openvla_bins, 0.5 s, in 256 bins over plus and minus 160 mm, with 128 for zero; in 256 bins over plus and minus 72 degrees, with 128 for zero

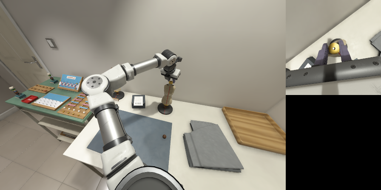R 203 -103 676, 34 38 86, 78 40 -48, 28. Base. Head 9 40. Camera 656, 0 -76 -65

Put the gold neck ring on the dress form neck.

128 128 128 128 127 129 91 128 128 128 128 128
